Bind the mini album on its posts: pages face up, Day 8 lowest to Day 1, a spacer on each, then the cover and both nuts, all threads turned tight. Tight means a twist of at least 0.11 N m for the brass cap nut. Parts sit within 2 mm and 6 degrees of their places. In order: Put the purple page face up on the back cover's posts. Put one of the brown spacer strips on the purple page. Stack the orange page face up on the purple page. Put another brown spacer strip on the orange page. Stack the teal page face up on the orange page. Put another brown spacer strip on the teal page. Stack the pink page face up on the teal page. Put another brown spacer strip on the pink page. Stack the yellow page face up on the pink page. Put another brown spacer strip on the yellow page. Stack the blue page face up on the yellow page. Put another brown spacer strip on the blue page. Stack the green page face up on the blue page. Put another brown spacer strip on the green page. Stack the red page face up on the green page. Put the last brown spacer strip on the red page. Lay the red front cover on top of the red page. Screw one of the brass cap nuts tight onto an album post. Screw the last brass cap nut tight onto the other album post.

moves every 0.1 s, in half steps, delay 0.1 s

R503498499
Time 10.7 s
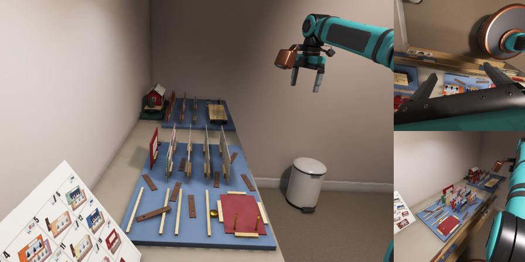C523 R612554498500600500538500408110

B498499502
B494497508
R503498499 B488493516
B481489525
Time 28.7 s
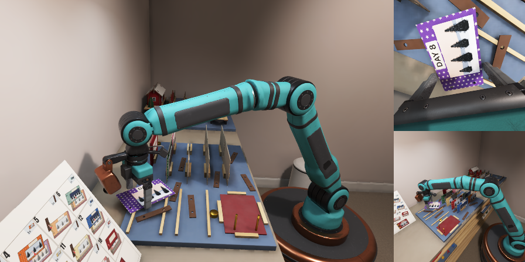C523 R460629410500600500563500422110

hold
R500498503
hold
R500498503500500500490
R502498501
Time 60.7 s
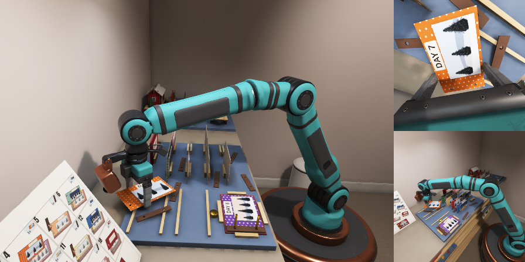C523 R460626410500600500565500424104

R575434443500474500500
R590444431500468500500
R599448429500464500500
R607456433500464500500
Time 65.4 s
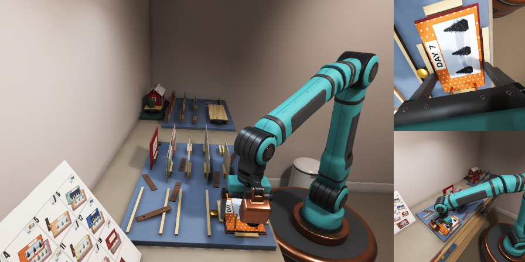C523 R539629391499600500600501499110

hold
hold
R502486502
R498474502500502500500
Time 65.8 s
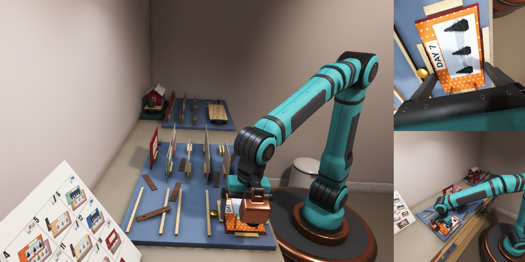C523 R539629391499600500600501499110

R482454506500508502500
R460442514500516500500
R427442524500526500500
R400452533500536500500
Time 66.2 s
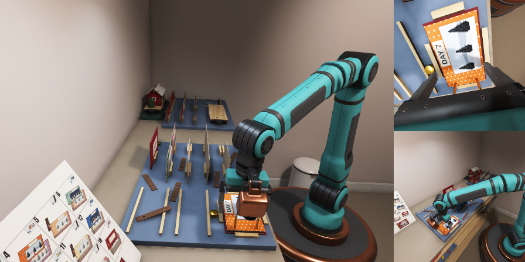C523 R536623392499600500600501495110

R381464537500544500500
R373470544500546500500
R374476551500546500500
R376484559501546502500
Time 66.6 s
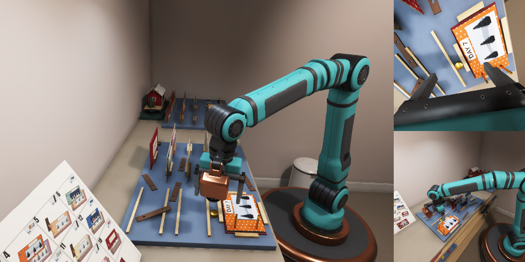C523 R517615398500600500596500471110

R379490565499546503500
R383494570499546503500
R387496577500546500500
R392498583500546500500
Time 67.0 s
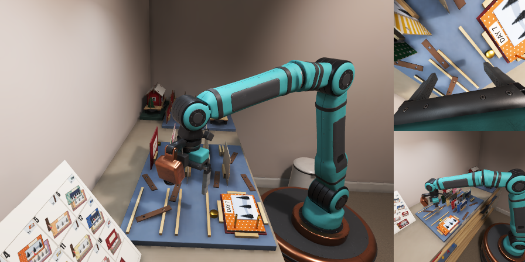C523 R495614408500600500584500445110

R395498590501546502500
R400498596501546502500
R409506593501544501500
R420518582502538501500
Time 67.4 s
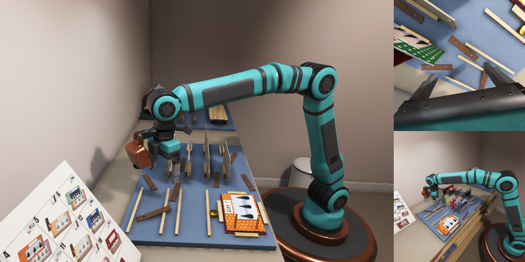C523 R476614423500600500565500424110

R443536557502526501500
R468546534502516501500
R488540516
R499524506
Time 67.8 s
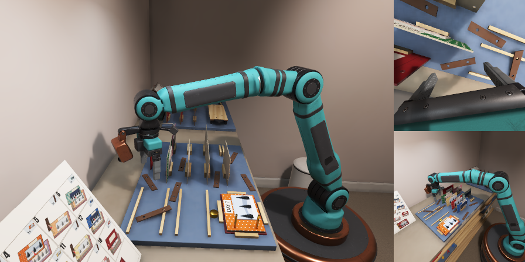C523 R464619435500600500549500413110

R501510503
hold
hold
R502498501
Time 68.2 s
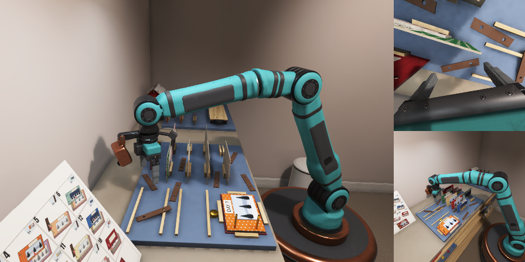C523 R464623435500600501549501413110

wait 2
R502502501
R503508502
R503520502
R503528502
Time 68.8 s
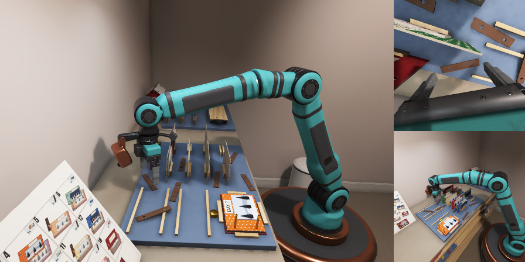C523 R464624435500600501549501413110

R502532501
R502528501
R502520501
R501510503
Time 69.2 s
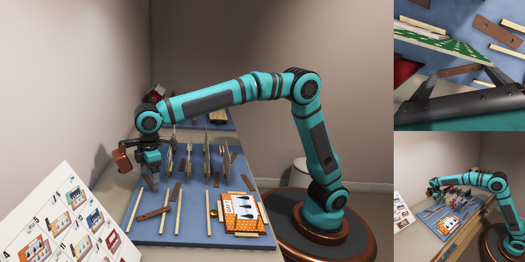C523 R464630435500600501549501413110

hold
hold
hold
R502498501498500499491
hold
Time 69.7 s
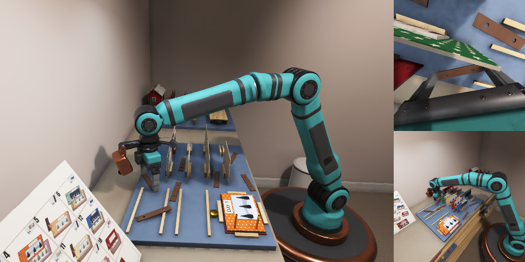C523 R464631435500600500549500413110

hold
R501498503499500502495
hold
hold
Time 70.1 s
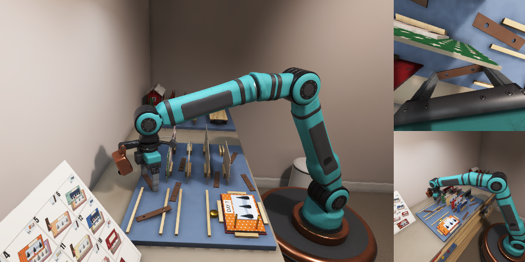C523 R464631435500600500549500413104

hold
R503490502
R504478500500498500500
R516458493500494500500
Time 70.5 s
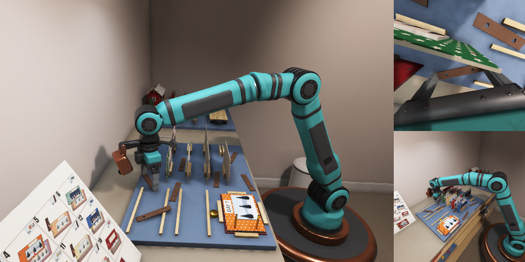C523 R464630435500600500549500413104

R531446481500488500500
R560448460500478500500
R585460444500468500500
R602472430500460500500
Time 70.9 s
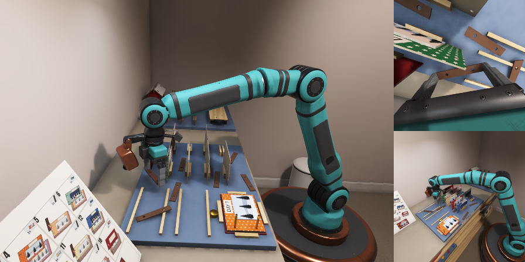C523 R471622431500600500556500417104

R608480426500458500500
R611482426498456499500
R613482425499456499500
R612482424499456499500
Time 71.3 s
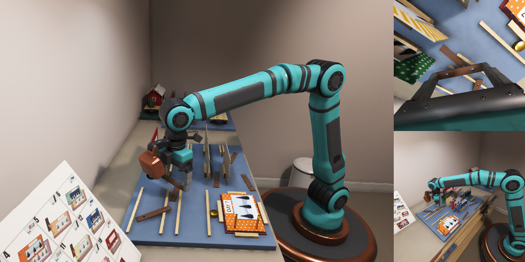C523 R489619417499600500576501435104

R612482423499456498500
R611482425499456498500
R611482424499456498500
R611482423499458498500
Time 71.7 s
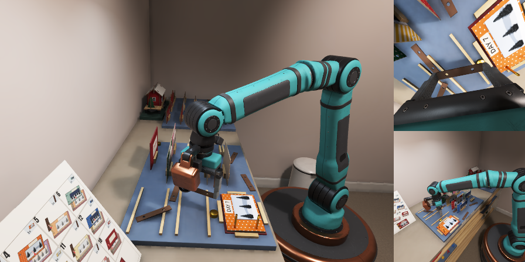C523 R509617404500600500591501458104

R612482422499458498500
R612482425497458499500
R607482429498458501500
R590488440498464500500
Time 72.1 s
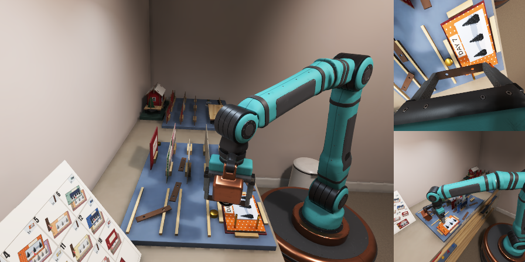C523 R528614390500600500599500483104

R568494454500474498500
R538502475500486498500
R518502489
R506500498498498500500
